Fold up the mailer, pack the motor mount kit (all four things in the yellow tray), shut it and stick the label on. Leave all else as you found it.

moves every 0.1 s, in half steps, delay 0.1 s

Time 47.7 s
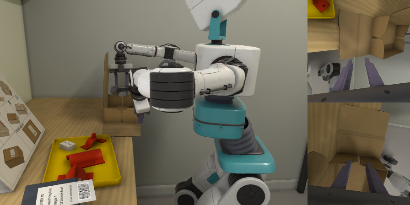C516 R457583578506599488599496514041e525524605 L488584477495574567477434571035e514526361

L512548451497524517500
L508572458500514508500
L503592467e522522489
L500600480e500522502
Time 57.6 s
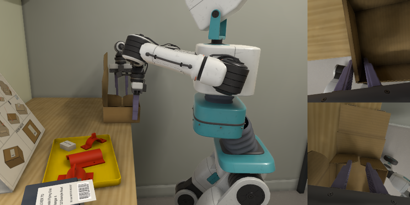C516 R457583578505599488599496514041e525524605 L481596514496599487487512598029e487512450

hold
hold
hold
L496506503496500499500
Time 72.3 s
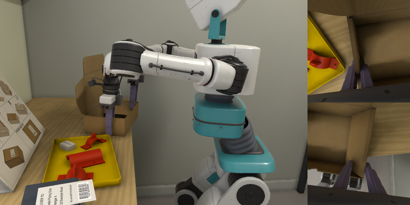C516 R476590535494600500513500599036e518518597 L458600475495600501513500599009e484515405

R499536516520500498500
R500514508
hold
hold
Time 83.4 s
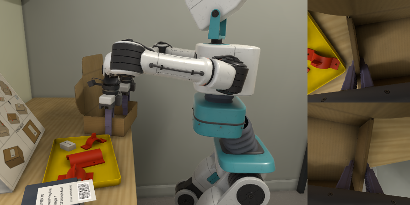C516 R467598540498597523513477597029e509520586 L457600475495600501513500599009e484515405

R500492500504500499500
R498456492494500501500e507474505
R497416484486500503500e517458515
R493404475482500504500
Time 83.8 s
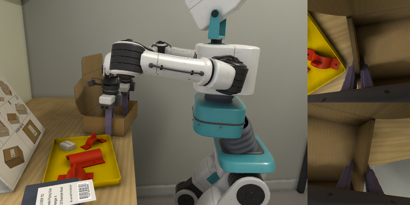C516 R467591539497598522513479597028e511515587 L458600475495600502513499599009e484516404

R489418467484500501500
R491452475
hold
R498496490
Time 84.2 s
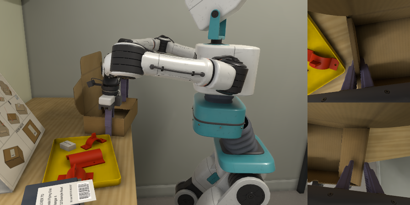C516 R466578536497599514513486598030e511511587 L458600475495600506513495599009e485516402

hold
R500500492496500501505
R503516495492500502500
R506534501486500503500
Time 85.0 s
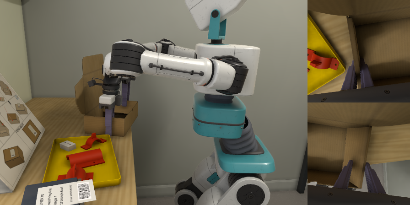C516 R467588536495600502514498599035e516518595 L458600475495600501513500599009e484515405

R502548510510500498500
R504542518522500498500
R502526512518500498500
R499510506
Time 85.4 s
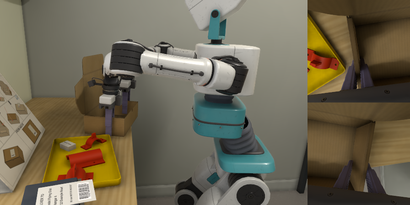C516 R467596538496599513513488598034e513520591 L458600475495600501513500599009e484515405

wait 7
R500500500500500500465
hold
hold
hold
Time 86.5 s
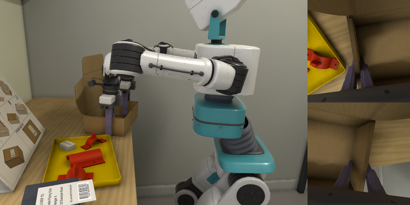C516 R467596539496599513514488598034e513520591 L458600475495600501513499599009e484515405

hold
hold
R501506494504500499500
R500504492498500498500
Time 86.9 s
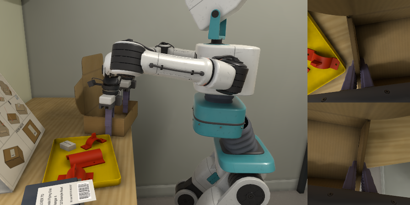C516 R467595540495600509514492599011e515520594 L458600475495600501513499599009e484516404

R500502492492500500500
R501502494490500500500
R499500496490500502500
R499496496490500502500
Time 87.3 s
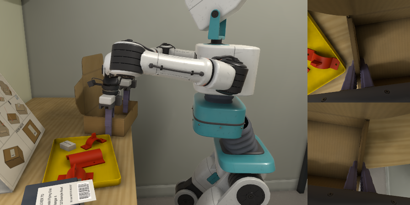C516 R467596539495600500514500599008e518522598 L458600475495600501513499599009e484515404

R500494498496500501500
R498498498506500499500
R500502500516500497500e478484474
R500506502526500497500
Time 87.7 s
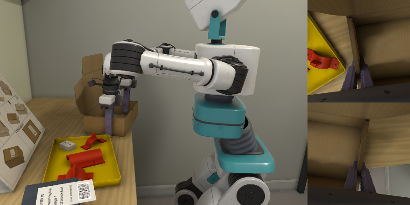C516 R467595539495600503513498599008e516520596 L458600475495600502513499599009e484516404

R502506502522500498500
R502508498506500499500
R501508496492502502500
R501508496490502500500
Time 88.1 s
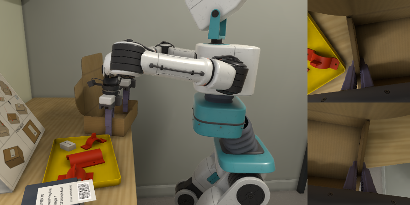C516 R467595539495600504513497599008e517521596 L458600475495600502513499599009e484516404

R501502496492500502500
hold
R499498496
hold
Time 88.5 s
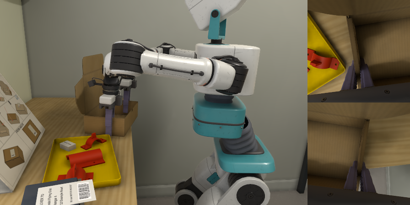C516 R467596539495600501513500599008e517521597 L458600475495600501513499599009e484515404

hold
R499500496496500501507
hold
R500502498500500500500
R498504502506500499500
R499508504514500497500
R499512506520500496500
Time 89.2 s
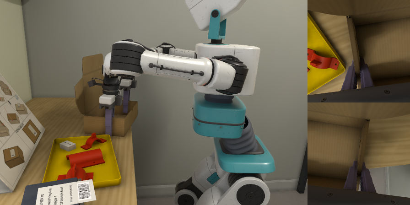C516 R467596539495600503513498599009e516521596 L458600475495600501513499599009e484515405

R501516506522500498507
R501520506522500498507
R503524505522500498507
R503530505520500496507
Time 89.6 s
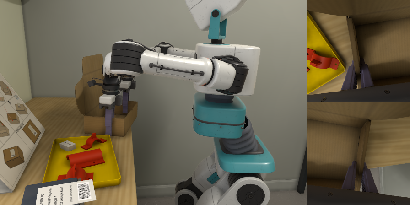C516 R467596540496599513513488598015e513520591 L458600475495600501513500599009e484515405

R503534504516500497507
R503538504511500496507
R504540501507500496507
R504536501505500497507
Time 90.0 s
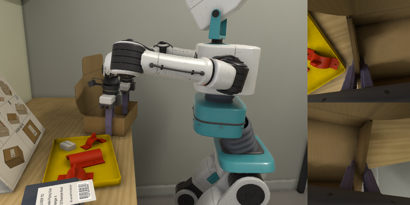C516 R467597541496598519513482598021e511520589 L458600475495600501513500599009e484516405

R504524499506500499507
R504514499
R504508499
hold
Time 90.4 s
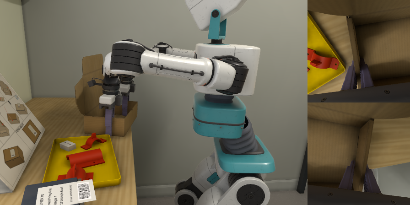C516 R467599541496598519513482597021e511520589 L458600475495600501513500599009e484515405

hold
R504508499505500497516
hold
hold
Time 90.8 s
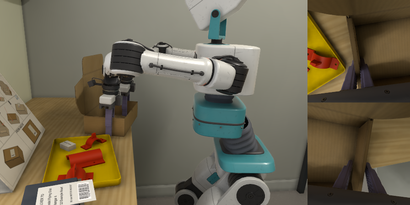C516 R467599541497598521513480597036e510520588 L458600475495600501513500599009e484515405

hold
hold
hold
hold
hold
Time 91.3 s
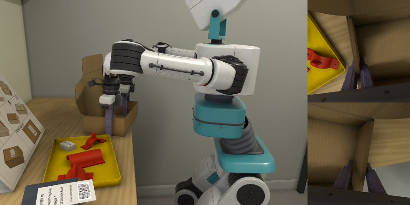C516 R467599541497597522513478597036e510520588 L458600475495600501513500599009e484515405

R502486491488500500500
R502462489478500502500
R499434494482500502500
R496416491490500500500
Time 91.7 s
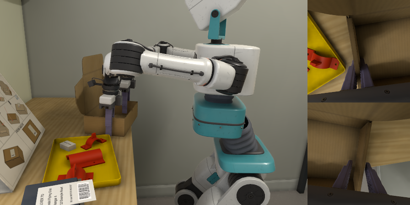C516 R467590540496599511513489599037e514518592 L458600475495600501513500599009e484515405

R492420473500500500500
R490438459506500499500
R492466471
Re496486489
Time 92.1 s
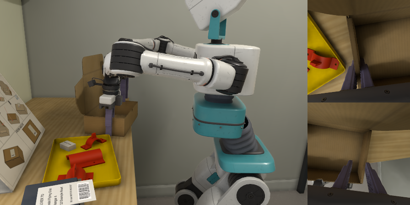C516 R465577533496599513513488598037e511511586 L458600475495600501513499599009e484515405

hold
R500502500
R500502498
hold
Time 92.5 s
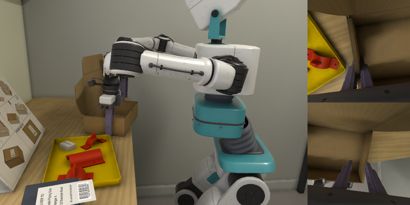C516 R465577533496599513513488598037e511510586 L458600475495600501513499599009e484515405

hold
hold
R500502498
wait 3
R500518500
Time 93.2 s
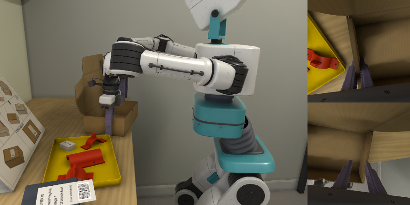C516 R465577533496599513513488598037e511510586 L458600475495600501513499599009e484515405

R500536500
R500538502
R500530502
R500534502
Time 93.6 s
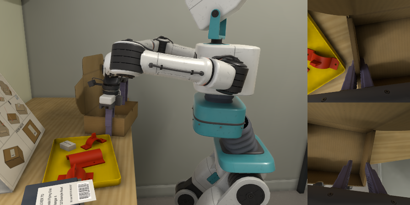C516 R465582533496599513513487598038e510513586 L458600475495600501513500599009e484515405

R500542502
R501542504
hold
R501540504
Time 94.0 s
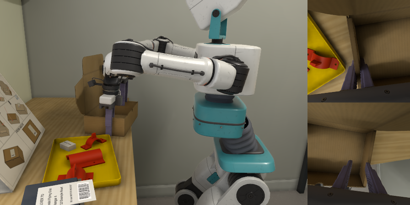C516 R465582533496599515513485598038e509513585 L458600475495600501513500599009e484515405

hold
R501536504
R501520504
R501500504
R501480504
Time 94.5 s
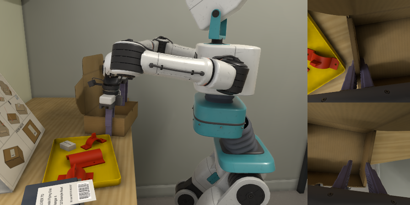C516 R465582533497599515513485598037e510513585 L458600475495600501513500599009e484515405

R501466504
R500472500
hold
hold
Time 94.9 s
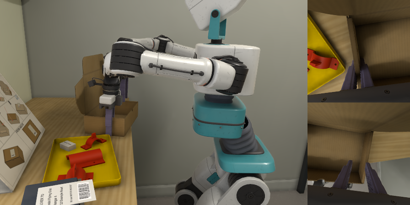C516 R465577533496599513513488598037e511511586 L458600475495600501513499599009e484515405

hold
R500500500 L502506500500500500540
L502506500500500500540
L502506500500500500540
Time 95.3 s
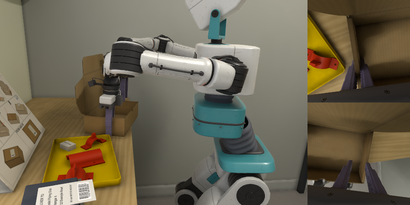C516 R465577533496599513513488598037e511511586 L458600475495600501514500599009e484515405

L502506500500500500540
L502506500500500500540
L502506500500500500540
L502506500500500500540
L502506500500500500540
L503506504502500500538
hold
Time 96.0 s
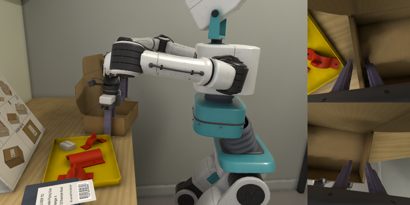C516 R465577533496599513513488598037e511511586 L458600475495600501514500599049e484515405

L500506502
hold
hold
hold
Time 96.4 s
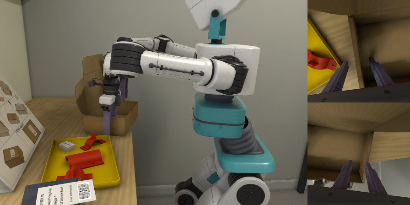C516 R465577533496599513513488598037e511511586 L458600475495600502514499599063e484516404

R500498512498508498500 L500484502
R500490533493522497500 L500444502
R504484548491532496500 L500410500
R504482552489534496500 L500402498e512448500
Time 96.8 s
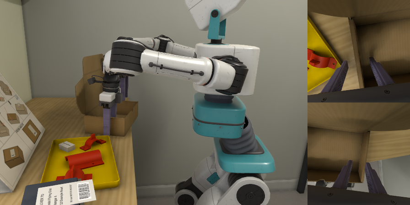C516 R465575538499600510523491597037e514511591 L458592475495600502514499599063e485511404

R502484553489536496500 L498416490498494500500
R502486553491536496500 L498438478498486498500
R502486551491534496500 L495466454499478496500
R500484549491534496500 L489490427501470496500
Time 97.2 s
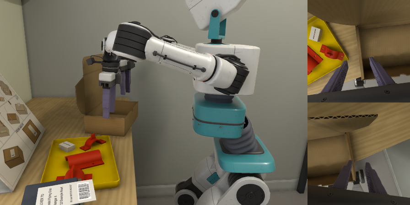C516 R466572549504600502548497588037e520512599 L458575472495600501506500600063e489504400

R497484546491534496500 L486506409500466498500
R494486542491534496500 L484512403500466498500
R493488536489534496500 L485514405499468496500
R493488534489534496500e516496511 L485516405499468496500e531510443
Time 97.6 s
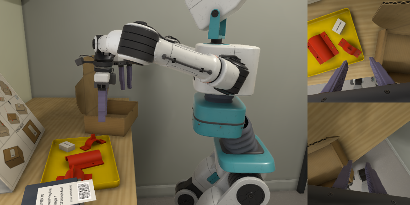C516 R465569559506600493569501573037e525513603 L455576452497600501482499598063e495507385

R490488533491534496500 L483518406500468498500e534510446
R488488533491534496500 L483518407500468498500e535512450
R488490529491534496500 L482526412500470498500
R486490529491534496500 L484534422500474498500
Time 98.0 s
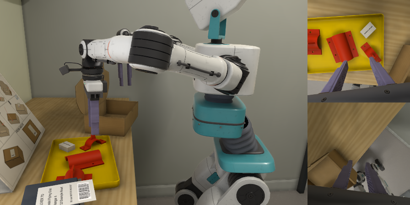C516 R463566566506598483585503552037e528513605 L451580432499600501458499591063e502510374

R485490526491534496500 L490532443500482498500
R482492520491534496500 L495516475500490500500
R476492515489534496500
R467492511489534496500 L500500502
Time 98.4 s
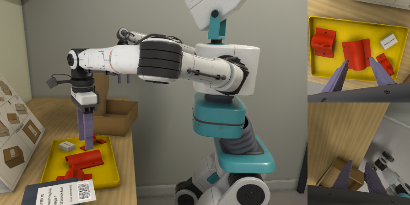C516 R459564571504597475596503528037e528513605 L449585422500600501448499585063e505512371

R460492502491534496500
R456494493491534496500
R453496489491534496500 L500500500
R451496490489534496500
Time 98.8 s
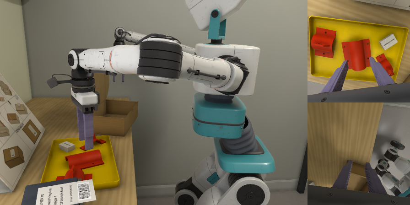C516 R450562571500594467600501502037e523513601 L449586422500600501448499585063e505512371

R462496491491526498500
R483498495498514500500
hold
hold
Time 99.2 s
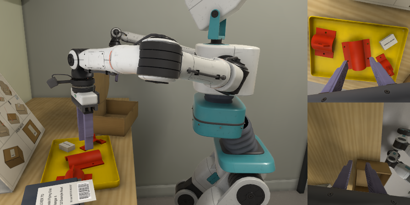C516 R444562569496593463599499486037e521514599 L449585422500600501448499586063e505512371

hold
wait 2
R500498502
hold
hold
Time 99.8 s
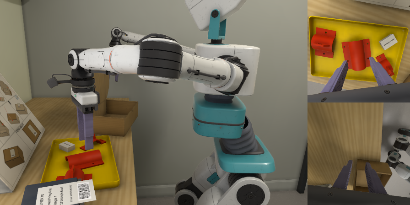C516 R444561570496593463599499486037e521513599 L449585422500600501448499586063e505512371

hold
L494500489
L488506482
L491536487
